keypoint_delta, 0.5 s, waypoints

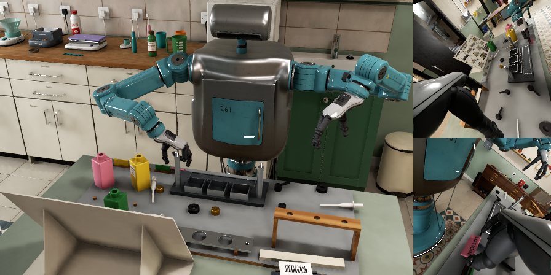R -106 778 1301, 3 99 11, 97 0 -25, 41, tips 15 8 124, 15 85 125, 6 43 74. L 358 579 1102, 0 100 0, 86 0 51, 96, tips 15 12 123, 21 -106 124, 4 -106 125. Base. Camera 834, 0 46 89, 100 0 0

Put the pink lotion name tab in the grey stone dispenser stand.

R501523503494500499503500497t500500500i500501500m500500500 L500500500
